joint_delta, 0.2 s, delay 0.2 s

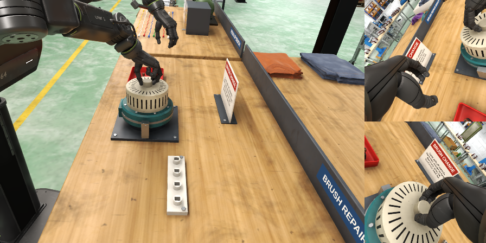R joints 115 8 -112 98 79 -48 65, 496 115 1042, -1 1 -100, 82 58 0, 24, tips 12 20 104, 20 55 105, 5 58 104, -8 36 47, -19 35 43. L joints 132 77 -120 110 95 -61 11, 499 331 1103, 0 0 -100, -93 37 0, 40, tips 13 -13 104, 20 -66 105, 5 -66 105, -9 -34 55, -18 -33 49. Torso joints 727. Base. Camera 731 -655 1435, -12 82 -56, 98 19 7

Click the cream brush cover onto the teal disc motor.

R503502505497511498485504t500498500i500503500m500502500r500500500l500500500 L500500500500500500500499t500500500i499499500m500500500r500500500l500500500
